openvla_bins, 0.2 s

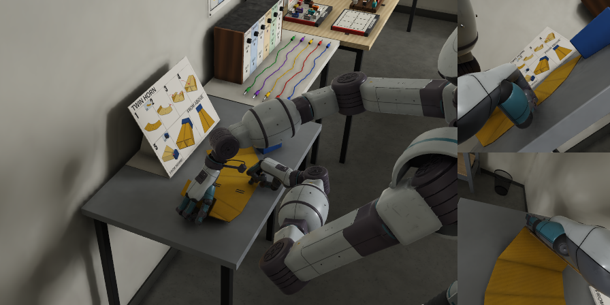R -79 197 1889, 9 74 66, -82 43 -37, 0, tips 84 118 98, 33 101 130, 7 105 137. L 88 108 2014, -62 49 61, 64 77 3, 0, tips 30 -55 100, 25 -64 155, 8 -54 93. Base. Camera 1306, 1 -80 -60

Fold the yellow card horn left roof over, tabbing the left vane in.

128 128 128 128 128 128 0 128 128 128 128 128 128 128 128 128 128 128 128 128 128 128 0 128 128 128 128 129 127 128 128 128 128 128 128
